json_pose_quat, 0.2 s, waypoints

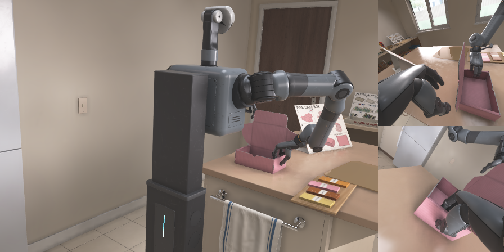R 501 -123 45, 1 18 -98, -3 98 18, 6, tips 18 38 121, 25 61 124, 6 61 123, -14 43 56. L 605 145 226, -32 -26 -91, -65 76 0, 45, tips 16 -16 123, 26 -78 125, 6 -78 125, -13 -41 67. Base. Camera -1009 -811 557, 74 63 -22, 65 -75 5
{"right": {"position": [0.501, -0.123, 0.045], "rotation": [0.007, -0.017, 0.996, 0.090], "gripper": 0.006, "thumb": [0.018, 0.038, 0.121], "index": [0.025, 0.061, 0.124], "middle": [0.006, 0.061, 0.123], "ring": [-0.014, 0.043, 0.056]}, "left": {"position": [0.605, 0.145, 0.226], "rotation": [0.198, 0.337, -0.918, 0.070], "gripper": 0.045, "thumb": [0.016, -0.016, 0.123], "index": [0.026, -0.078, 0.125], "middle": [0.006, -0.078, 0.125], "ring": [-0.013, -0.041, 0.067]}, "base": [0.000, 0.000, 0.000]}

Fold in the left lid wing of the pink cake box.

{"right": {"position": [0.500, -0.126, 0.029], "rotation": [-0.008, -0.013, 0.996, 0.084], "gripper": 0.000, "thumb": [0.018, 0.045, 0.119], "index": [0.025, 0.058, 0.122], "middle": [0.006, 0.058, 0.122], "ring": [-0.013, 0.042, 0.057]}, "left": {"position": [0.630, 0.131, 0.187], "rotation": [0.199, 0.342, -0.916, 0.072], "gripper": 0.046}, "base": [0.000, 0.000, 0.001]}
